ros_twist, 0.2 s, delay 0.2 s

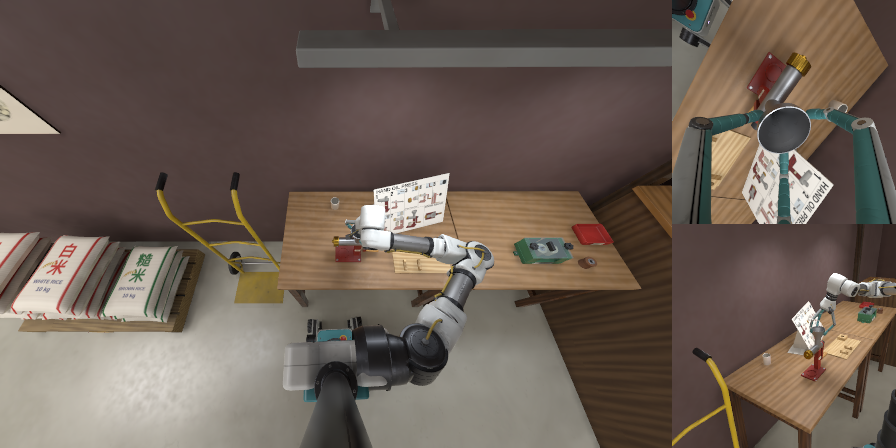R 495 -132 271, 32 3 -95, 95 5 32, 72, tips 0 -41 199, 38 22 200, -37 21 199. Base. Camera 44 -11 1165, 48 -2 -87, -4 -100 0

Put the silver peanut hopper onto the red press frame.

twist: {linear: {x: 0.000, y: 0.000, z: 0.000}, angular: {x: 0.00, y: 0.00, z: 0.00}}
gripper: {position: 0.087}
thumb: {thumb_x: 0.000, thumb_y: -0.035, thumb_z: 0.000}
index: {index_x: 0.024, index_y: 0.013, index_z: 0.000}
middle: {middle_x: -0.028, middle_y: 0.013, middle_z: 0.000}
cmd_vel: {linear: {x: 0.000, y: 0.000}, angular: {z: 0.00}}
